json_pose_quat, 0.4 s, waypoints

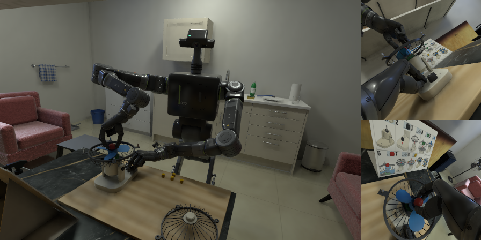R 487 -218 940, 1 1 -100, 46 -89 -1, 19, tips 14 29 124, 24 64 125, 6 63 124, -11 42 56, -22 42 51. L 415 -184 795, 61 -44 -67, -54 39 -75, 0, tips 15 -47 122, 25 -49 125, 7 -50 126, -10 -42 58, -22 -40 53. Base. Camera 1086 239 1267, -92 -27 -28, -30 95 6
{"right": {"position": [0.487, -0.218, 0.940], "rotation": [0.006, -0.972, -0.237, -0.004], "gripper": 0.019, "thumb": [0.014, 0.029, 0.124], "index": [0.024, 0.064, 0.125], "middle": [0.006, 0.063, 0.124], "ring": [-0.011, 0.042, 0.056], "little": [-0.022, 0.042, 0.051]}, "left": {"position": [0.415, -0.184, 0.795], "rotation": [0.185, -0.417, 0.812, -0.364], "gripper": 0.000, "thumb": [0.015, -0.047, 0.122], "index": [0.025, -0.049, 0.125], "middle": [0.007, -0.050, 0.126], "ring": [-0.010, -0.042, 0.058], "little": [-0.022, -0.040, 0.053]}, "base": [0.000, 0.000, 0.000]}

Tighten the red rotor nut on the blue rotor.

{"right": {"position": [0.489, -0.218, 0.941], "rotation": [0.000, -0.979, 0.206, -0.001], "gripper": 0.004, "thumb": [0.017, 0.043, 0.121], "index": [0.023, 0.059, 0.123], "middle": [0.006, 0.060, 0.123]}, "left": {"position": [0.414, -0.185, 0.794], "rotation": [0.185, -0.417, 0.813, -0.363], "thumb": [0.016, -0.051, 0.121], "index": [0.022, -0.046, 0.124], "middle": [0.006, -0.046, 0.123], "ring": [-0.010, -0.041, 0.061], "little": [-0.021, -0.040, 0.054]}}
